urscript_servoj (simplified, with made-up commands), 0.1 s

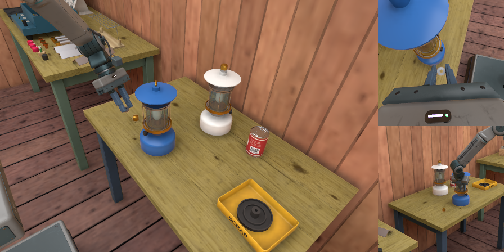R joints -14 36 12 105 -50 56 -50, 561 80 161, 17 -51 -84, -95 -31 1, 21. Torso joints 404. Base. Camera 257 -586 661, 52 58 -63, 77 -64 5
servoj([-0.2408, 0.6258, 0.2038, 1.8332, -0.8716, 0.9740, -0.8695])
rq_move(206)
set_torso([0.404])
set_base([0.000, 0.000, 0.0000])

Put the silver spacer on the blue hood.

servoj([-0.2166, 0.5342, 0.2319, 1.8033, -0.8102, 1.0596, -0.9748])
rq_move(217)
